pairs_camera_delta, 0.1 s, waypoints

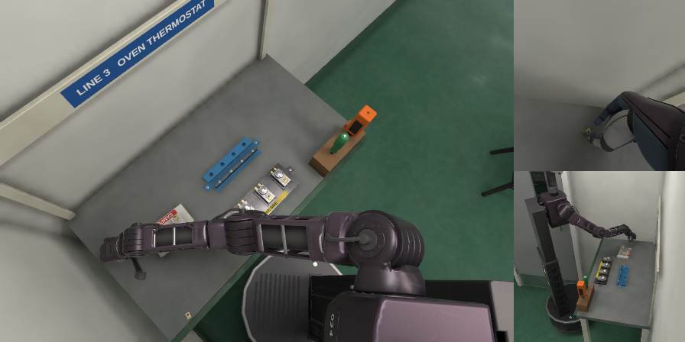R -388 244 915, -6 31 95, -99 11 -10, 6, tips 13 26 104, 13 53 106, 6 37 62, -8 34 55, -18 33 50. Base. Camera 1824, 6 -32 -95

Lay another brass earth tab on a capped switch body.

position x=+0 y=+0 z=+0 grip=+1 thumb thumb_x=+0 thumb_y=+0 thumb_z=+0 index index_x=+0 index_y=+0 index_z=-1 middle middle_x=+0 middle_y=+0 middle_z=+0 ring ring_x=+0 ring_y=+0 ring_z=-1 little little_x=+0 little_y=+0 little_z=+0 | base forward=+0 left=+0 turn_left=+0.0
